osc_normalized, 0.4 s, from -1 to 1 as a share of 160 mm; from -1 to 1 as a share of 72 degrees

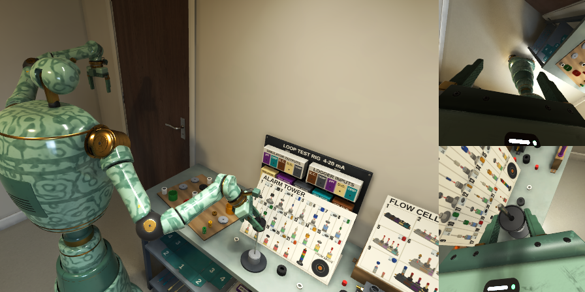R 209 -763 220, 18 -64 -75, -96 -28 0, 49. L 518 287 507, 0 0 -100, 0 -100 0, 110. Base. Camera -561 -900 943, 82 34 -46, 40 -91 4

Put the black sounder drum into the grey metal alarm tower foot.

[-0.004, 0.007, -0.461, 0.000, 0.000, 0.000, 0.22, 0.000, 0.000, 0.000, 0.000, 0.000, 0.000, -1.00, 0.000, 0.000, 0.000]
